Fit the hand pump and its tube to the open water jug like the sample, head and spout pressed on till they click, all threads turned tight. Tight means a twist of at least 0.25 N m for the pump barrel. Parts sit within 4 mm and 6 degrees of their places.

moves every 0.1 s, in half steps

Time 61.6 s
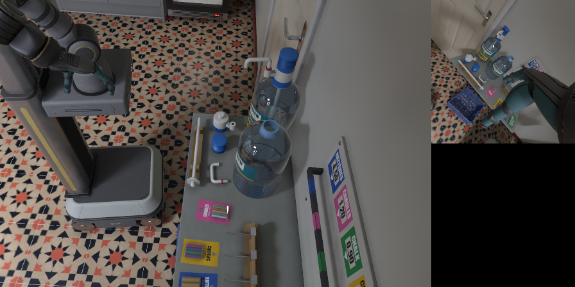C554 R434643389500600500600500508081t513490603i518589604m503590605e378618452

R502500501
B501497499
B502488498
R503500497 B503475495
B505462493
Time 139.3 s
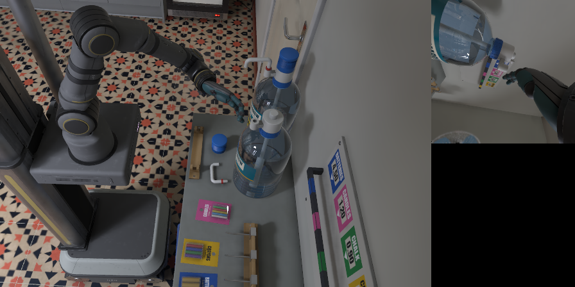C554 R513674393494534406590462480006t497572566i522592603m505589605e441617406

R491556496533530475500t516414535m501500501
R492558494533530475500t515415535
R494558493535528476500t516414534
R495560491535528476500t516415535
R497548492528524482500t516414535
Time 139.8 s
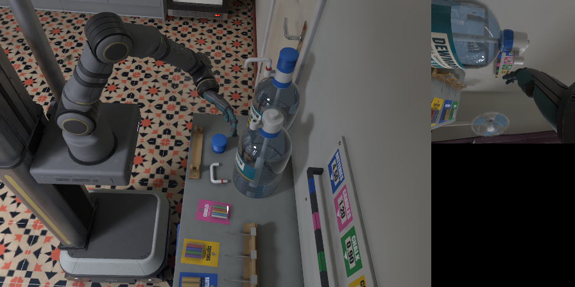C554 R511685393484555418578456456006t497572566i522592603m506589605e448620406

R498532495t516415535
Rt516414535
Rt515415535
Rt516414535
Rt516415535
Rt516414535
Rt528425537i498508496m498507498
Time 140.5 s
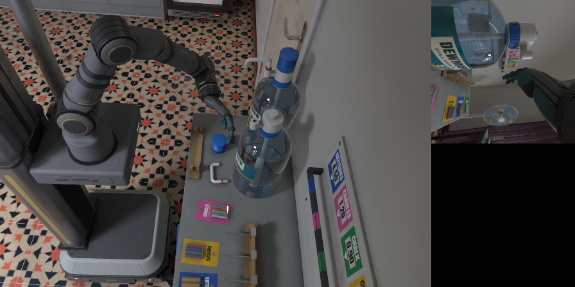C554 R511691392481564425571457445006t497572566i522592603m506589605e450621405

Rt550456532i499507497m498511497
Rt552484517i499506497m498511497
Rt531498504i498506496m499511496
Rt513497504i494506497m500510496
Rt514494509i494507496m500508496
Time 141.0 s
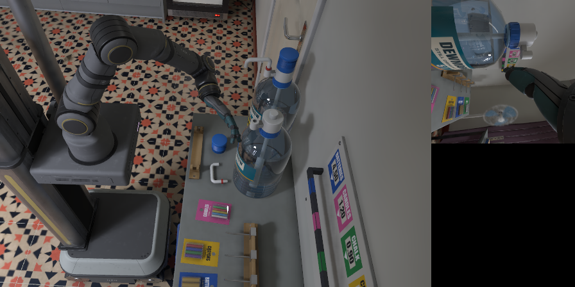C554 R511691392481564425571457445014t518579562i533606594m504606601e449621405

Rt517496507i494506496m500506497
Rt518497506i493503498m500504498
Rt518496507i493502499m500503499
Rt518496506i493502499m500503499
Rt519497505i493502499
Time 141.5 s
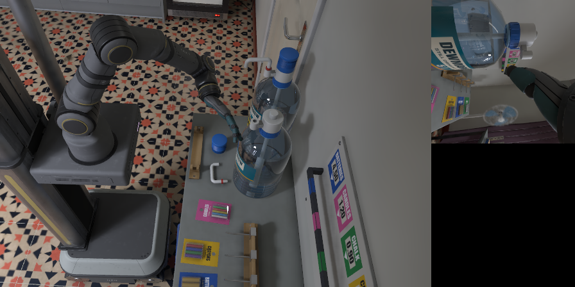C554 R511691392481564425571457445024t533576570i526612591m504613597e449621405

Rt519494504i495502499m500502500
Rt519493503i496501499m500502499
Rt519492502i497500500m500503499
Rt518490501i499499501
Rt510479511i499461516m502457510
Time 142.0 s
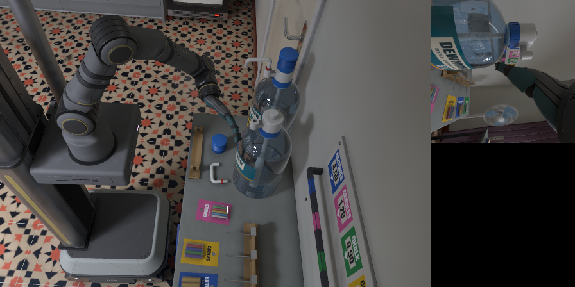C554 R511691392481564425571457445036t560566574i521613590m504617596e449621405

Rt494464523i499467515m502465509
Rt470451528i499481508m501473504
Rt454449521i499501501m500500499
Rt460458509i500507500m500508500
Rt476474501
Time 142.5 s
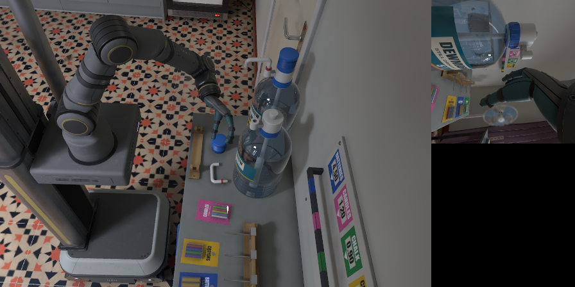C554 R511691392481564425571457445070t526505606i520588605m505586605e449621405

Rt490485497m500504500
Rt495492498
Rt496496499
R501504498503502497500t497506501i500495501m500495500
R502512496507506494500t498512501i500490501m500489500
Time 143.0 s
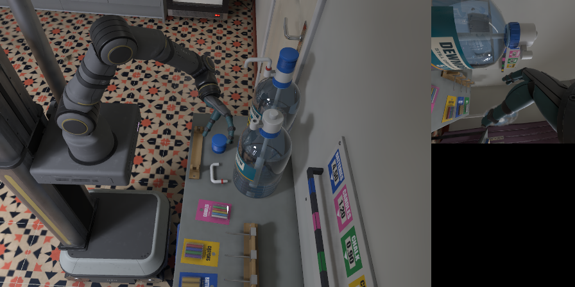C554 R511691392481564426571457445081t513491604i520586605m505589605e449621405

R502526496513512491500t499512501i500489500m500488500
R501538494520518485500t500509500m500488500
R501550492526522481500t500506499i500493499m500488500
R501556492531524479500t500504499i500489500m500488500
R500562489532526477500t500508499i500488500m500488500
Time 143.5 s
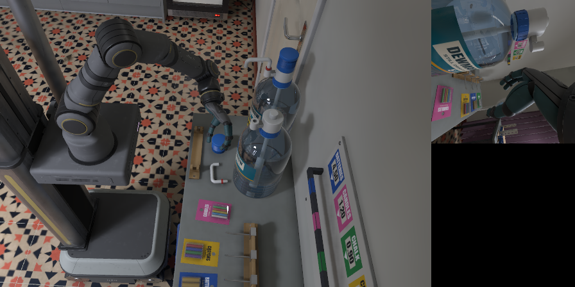C554 R511698392480574435562458433055t513505605i520573605m505571605e452623405

R500564489534528478500t500510500i500490500m500495500
R500564489534528478500t500510500m500495500
R502564490534528478500t500501500
R502566490534528478500t501507499i500495499m500493499
R504566491534530478500t500503500i500499500m500499500
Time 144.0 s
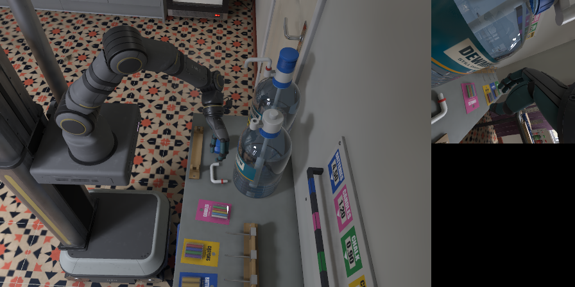C554 R511712391483590461539470413033t513515605i520560605m505560605e456625402

R505566489534530478500t500507499i500497499m500497499e518514475
R507568490533528475500t500501500i500502500m500502500e517516472
R507568490532528477500t500499500
R507568490532526477500
R506566492531524481500t500499500
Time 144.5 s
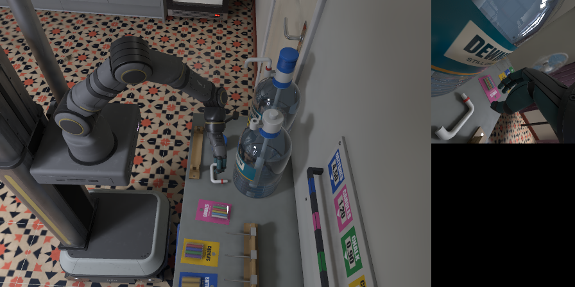C554 R513727390492599485517487402029t513518604i520560605m505560605e460629397

R506566492528522482500
R505564494522518486500
R504562495513512491500
R503552497507506494500
R501534498
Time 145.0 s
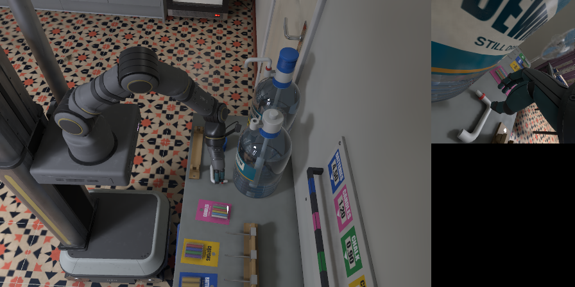C554 R514739389500600499505499400030t513518604i520560605m505560605e464633395

hold
hold
hold
hold
R500512500
R500526500
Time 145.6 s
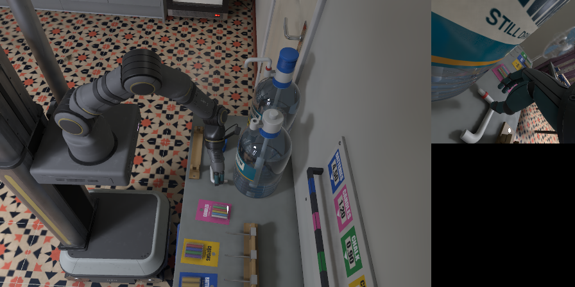C554 R514742389501600500505500400030t513518604i520560605m505560605e465634395

R500538500
R500540500502500501500
R500536500
R500528500
R501518498
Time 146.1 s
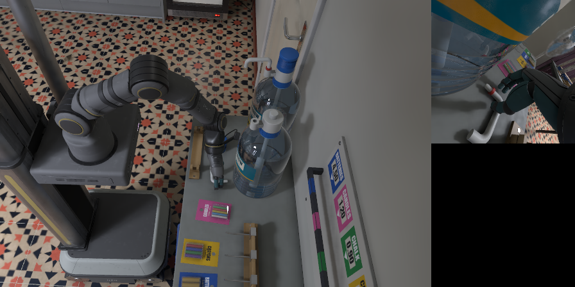C554 R514749390500600500505500400030t513518604i520560605m505560605e469639395

hold
hold
R500500500
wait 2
Rt500505500i500496500m500496500
hold
Ri500496500m500496500
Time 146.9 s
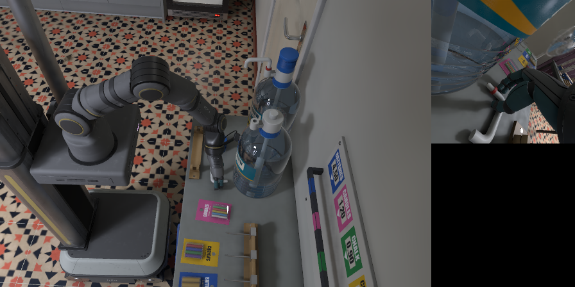C554 R514750390500600501505501400024t513521604i520558605m505558605e469640395

Rt500504500i500496500m500496500
Rt500504500i500496500m500496500
Ri500496500m500496500
Rt500504500i500496500m500496500
Rt500504500i500496500m500496500
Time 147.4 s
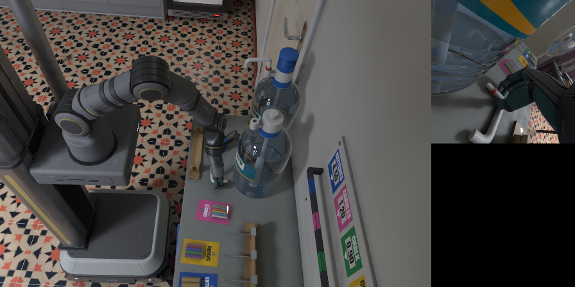C554 R514750390500600501505501400014t513525604i520552605m505552605e469640395

Rt500504500i500496500m500496500
Rt500505500i500496500m500495500
Rt499500500i500501500m500495500
Rt500505498i499498499m500499499
Rt501513495i499494498m499496497
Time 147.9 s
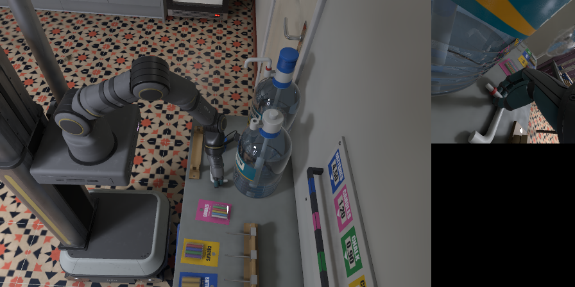C554 R514750389500600501505501400010t513527605i520550605m506548606e469639395

Rt502521492i498491497m499493496
R501490498499500502500t502520492m499491495e497496492
R500470500497500501500t502519493i498491497e490484493
R497444501493494506500i499490496
R495422502485488509500
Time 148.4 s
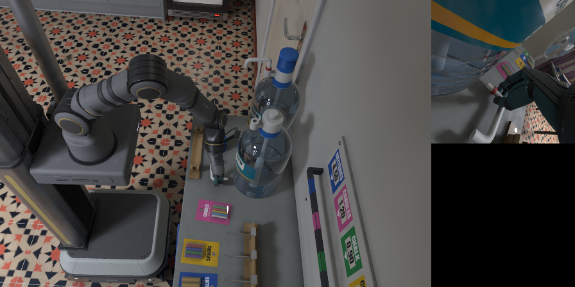C554 R514745390499600498506499400007t513529604i520549605m504548605e468638395

R492408503477480516500
R490402507471476520500
R490402508466472522500
R491406509466470522500
R492410507465470524500
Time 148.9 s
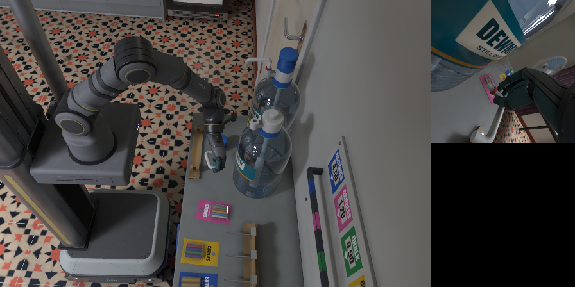C554 R512728390489597479523482404007t513529604i520549605m504548605e461629399

R495412506465470524500
R497414507463470523500
R499416508463470523500e478484514
R500418509465472524500
R503418508465472524500
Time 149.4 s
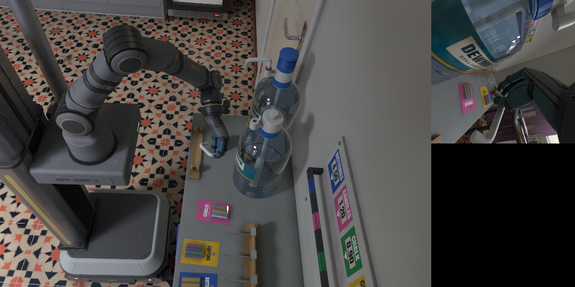C554 R511709391481585451548464420007t513529604i520549605m504548604e456625403

R504420506465470524500
R506422505465470524500
R506422505465470524500
R509424504465470524500
R511424505465470524500
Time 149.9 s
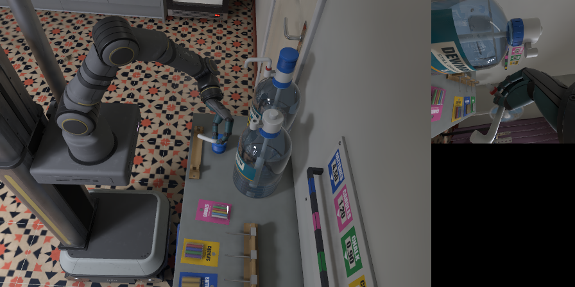C554 R512692392482567428569457442007t513529604i520549605m504548604e450622405

R514426504465472524500
R516428503465472524500
R519430502465472524500
R521432503465470524500
R523434504465470524500
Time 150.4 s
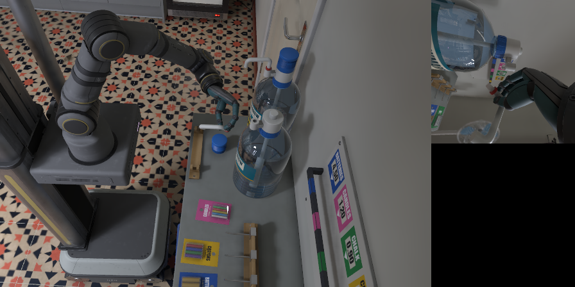C554 R515679392487547413584458465007t513529604i520549605m504548604e445619406

R523436502465470524500
R527438499465470524500
R531440499465470524500
R535444496465470524500
R539446496465470524500
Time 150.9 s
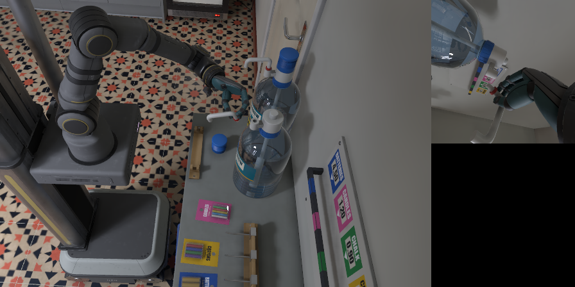C554 R522664392503521402595469496007t513529604i520549605m504548604e440616405

R542450495465470524500
R542454495465472524500
R542462495468472523500
R538470493471476520500
R536480492475478517500
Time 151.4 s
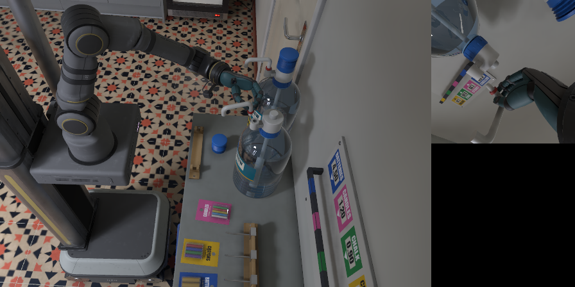C554 R530656392518502402597485518007t513529604i520549605m504548604e436615404

R529496493481482513500
R521514496487486509500
R512522497493492506500
hold
R503510497
